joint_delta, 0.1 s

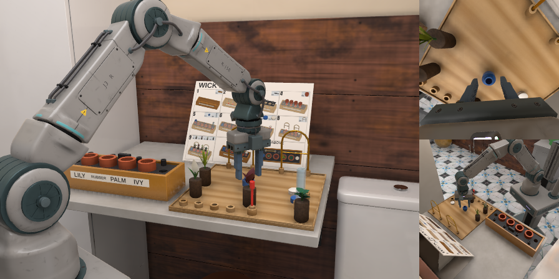R joints -2 40 -7 85 6 55 -74, 642 -30 60, 0 0 -100, 92 -39 0, 51. Torso joints 492. Camera -190 -641 427, 72 65 -25, 67 -75 -2

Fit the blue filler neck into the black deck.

R501508502508501484500500
